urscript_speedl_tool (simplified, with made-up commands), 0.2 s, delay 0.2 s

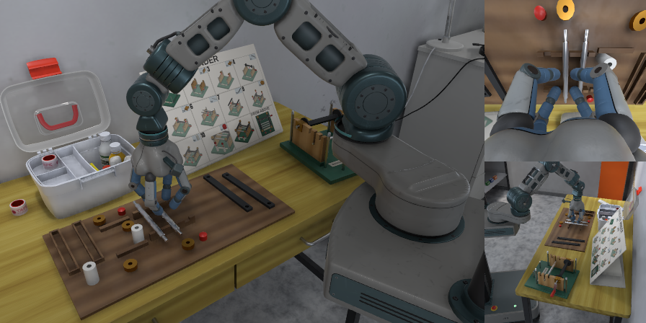R -182 561 743, 0 100 0, -99 0 15, 33, tips 0 -26 157, 26 0 157, 0 26 157, -26 0 157. Base. Camera 624, 0 52 85, 100 0 0

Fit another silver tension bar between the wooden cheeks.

speedl(in_tool([-0.002, -0.005, 0.052, 0.00, 0.00, 0.00]), a=5)
rq_move(202)
set_thumb([0.000, 0.000, 0.000])
set_index([0.000, 0.000, 0.000])
set_middle([0.000, 0.000, 0.000])
set_ring([0.000, 0.000, 0.000])
set_base([0.000, 0.000, 0.00])
